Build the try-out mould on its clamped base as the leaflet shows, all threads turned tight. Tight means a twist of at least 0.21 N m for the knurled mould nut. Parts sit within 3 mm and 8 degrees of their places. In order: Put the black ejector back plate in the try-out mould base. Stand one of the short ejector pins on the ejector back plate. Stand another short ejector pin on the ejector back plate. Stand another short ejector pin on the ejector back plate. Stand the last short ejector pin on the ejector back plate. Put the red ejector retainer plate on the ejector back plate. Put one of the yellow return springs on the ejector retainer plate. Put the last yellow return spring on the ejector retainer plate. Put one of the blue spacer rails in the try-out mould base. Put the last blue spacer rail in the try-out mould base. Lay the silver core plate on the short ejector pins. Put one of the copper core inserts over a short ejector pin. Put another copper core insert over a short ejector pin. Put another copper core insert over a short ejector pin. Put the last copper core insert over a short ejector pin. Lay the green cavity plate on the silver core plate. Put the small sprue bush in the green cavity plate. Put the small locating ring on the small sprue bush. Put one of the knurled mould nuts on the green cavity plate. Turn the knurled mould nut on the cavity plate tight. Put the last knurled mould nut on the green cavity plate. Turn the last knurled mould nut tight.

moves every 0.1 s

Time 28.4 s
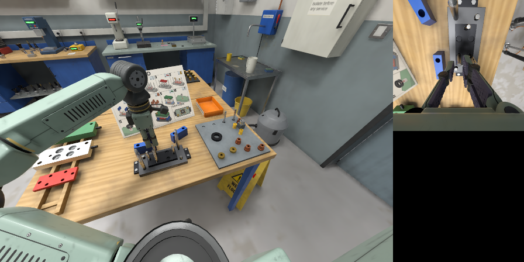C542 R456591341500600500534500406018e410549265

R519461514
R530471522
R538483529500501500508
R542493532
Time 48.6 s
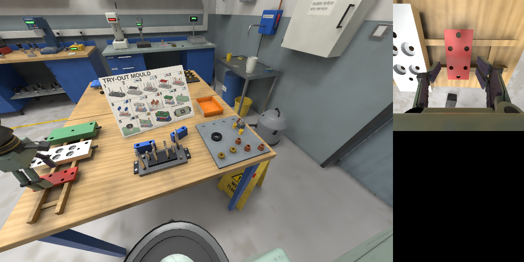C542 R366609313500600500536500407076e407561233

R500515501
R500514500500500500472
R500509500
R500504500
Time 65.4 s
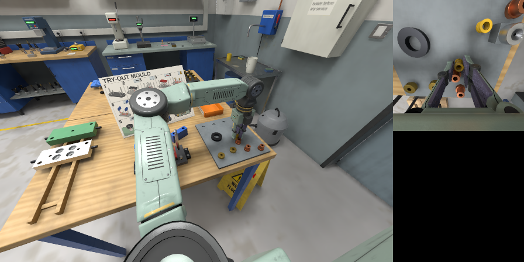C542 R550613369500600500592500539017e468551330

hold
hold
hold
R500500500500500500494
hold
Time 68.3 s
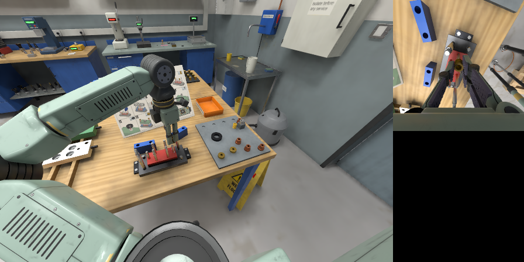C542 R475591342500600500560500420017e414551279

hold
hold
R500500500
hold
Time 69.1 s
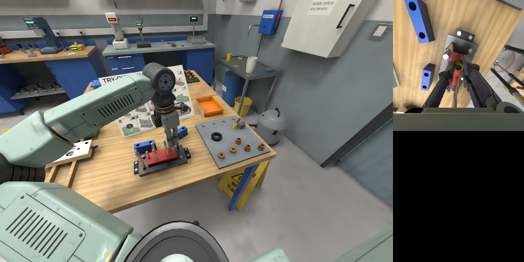C542 R475596342500600499560499420017e413553279

R500513501
R500516500
R500518500
R500518500
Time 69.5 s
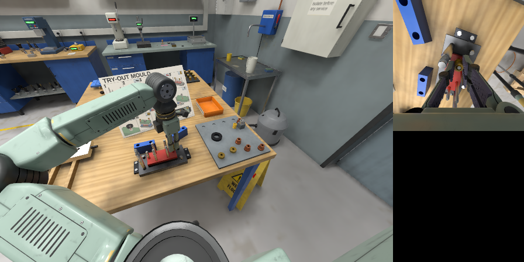C542 R475602342500600499560499420017e412556279

R500514500
R500510500
R500505500
hold
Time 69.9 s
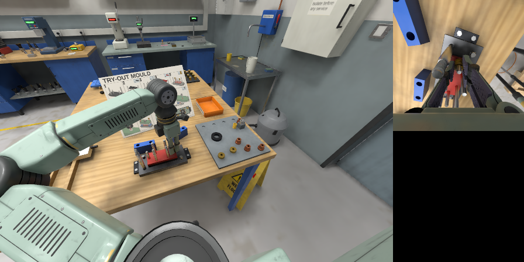C542 R475606342500600500560499420017e412558279

hold
R500500500500500500510
R500500500500500500506
hold
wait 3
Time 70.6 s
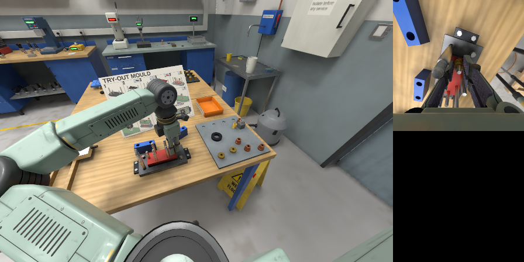C542 R475606342500600500560499420023e412558279

hold
hold
R500493500
R500482500
R500469500
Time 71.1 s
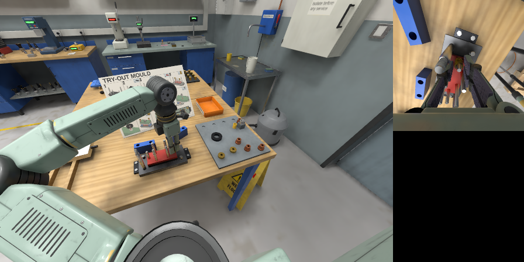C542 R475604342500600499560499420023e412556279

R500462500
R503456502500501500500
R507453505500502500500
R517457511500504500509
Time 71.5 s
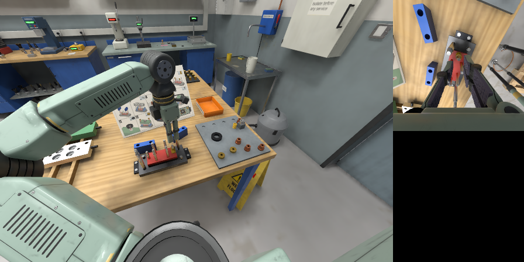C542 R476585343501600500559500419023e415548280

R530468518500508500500
R541482526500511500500
R546498529500512501500
R549508530500512500500
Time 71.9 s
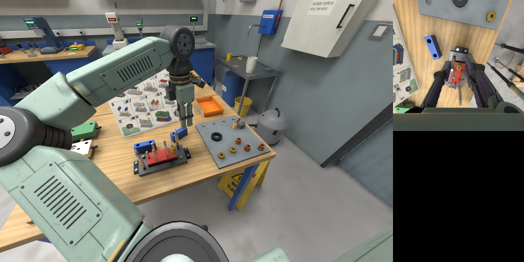C542 R490576352500600499548499412032e426542295

R549513530501512500500
R548515530501512500500
R549517530501513500500
R548518530501513499500
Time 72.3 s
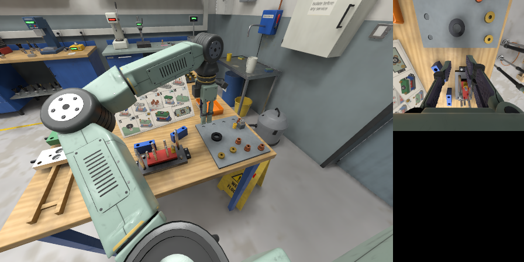C542 R510582365500600499531499405032e441543312

R548519530501512499500
R547519530501512500500
R548520530501512500500
R546520529501512500500
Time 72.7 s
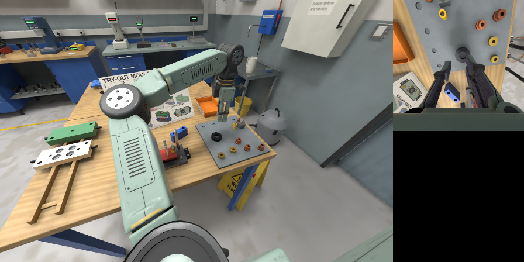C542 R530589377500600499514499401032e459547325

R543520527501511500500
R540521525501511499500
R536522522502509499500
R530524519502508500500
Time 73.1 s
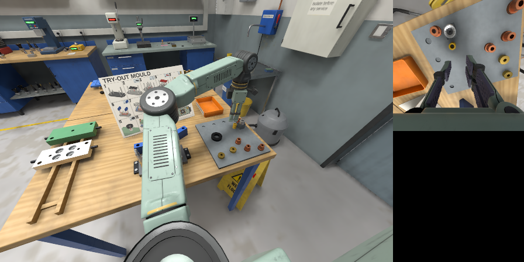C542 R547597387500600499499499400032e476552333

R521524514501506500500
R512519509
R504511504
hold
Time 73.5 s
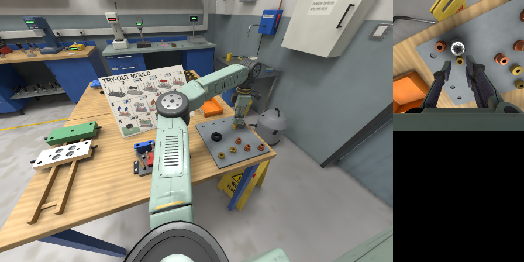C542 R553604391500600499494499400032e483556335

hold
R500500500
R500504499
R499511498
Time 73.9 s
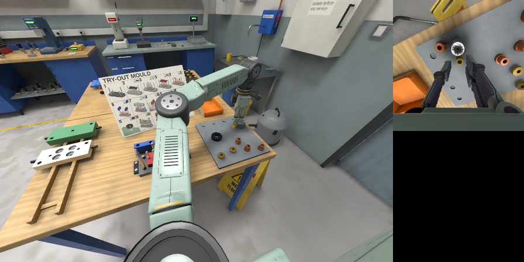C542 R553605391500600500494500400032e482557335

R498517498
R498520499
R499516500500501500480
R500508500
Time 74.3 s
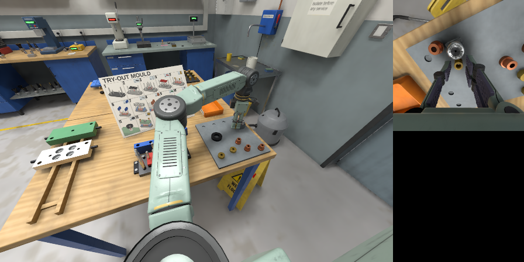C542 R552612390500600500494500400032e480560336

R501502500
hold
hold
hold
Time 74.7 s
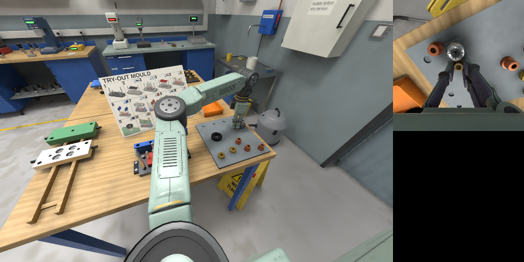C542 R552613390500600500493500400017e481560336

R498487499500498500500
R496473497500495500494
R488460493500487500500
R479455489500478500500
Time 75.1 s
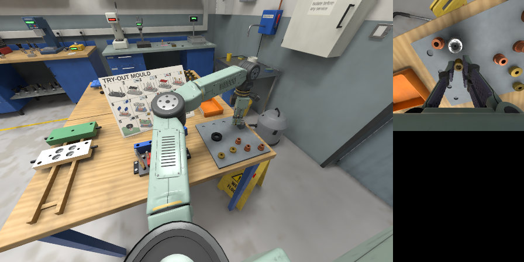C542 R550603389500600500502500400017e479555334

R471456485500471500500
R468460482500466500500
R466466481499464500500
R465472481499463500500
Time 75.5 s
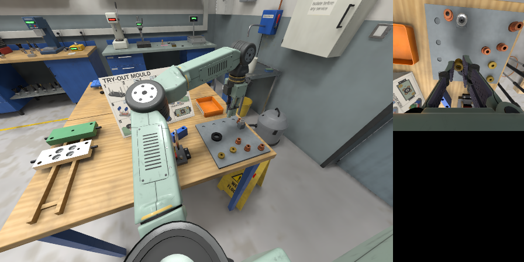C542 R538586382501600501546501411017e467544327

R465479481499463500500
R466484481499463500500
R466487481499463500500e470493481
R466490481499464500500e469501483
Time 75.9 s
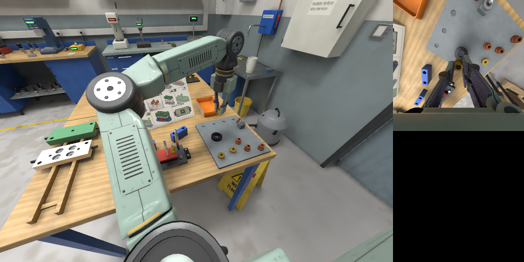C542 R524579374500600501585500447017e454538319

R465493481499464500500e470498480
R465495481499464500500e472494476
R466495481499463500500e472501478
R466496482499464500500e473502478
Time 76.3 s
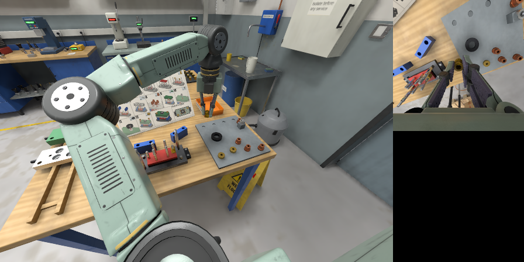C542 R509576366500600501600500495017e442538310

R465498482499463500500e474496473
R466498481499464500500e476493470
R467499480499463500500e476503474
R466500481499463500500e477505474
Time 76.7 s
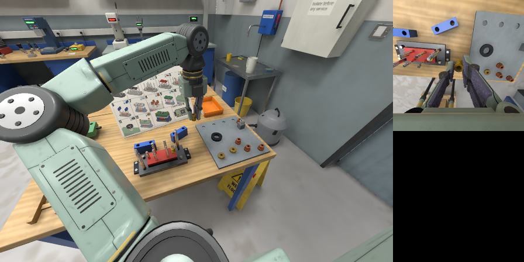C542 R495576358500600501588499547017e431537298

R466501482499464500500
R465500481499463500500e481494465
R466499480500463500500e480504469
R466500481500464500500e482506470
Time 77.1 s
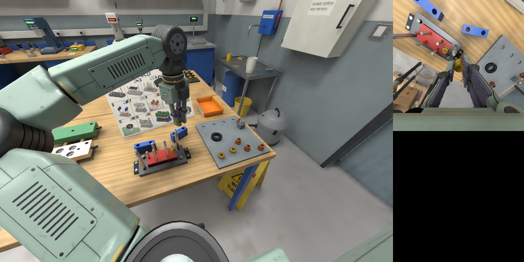C542 R481576351500600501553499585017e423537285

R465501481499464500500e485500466
R466500481499464500500e490493463
R466501481500463500500
R467503482500464500500e490501466
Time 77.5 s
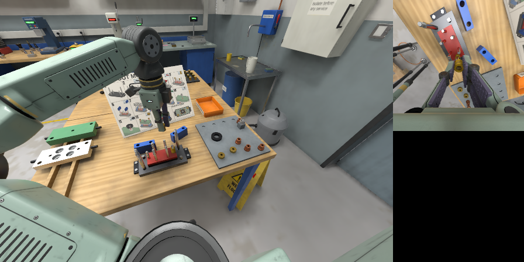C542 R467576343500600501504499600017e417536269

R466505481499464500500e488509470
R467510482499465500500e490508469
R472521484499470500500e493506470
R478530488500477500500
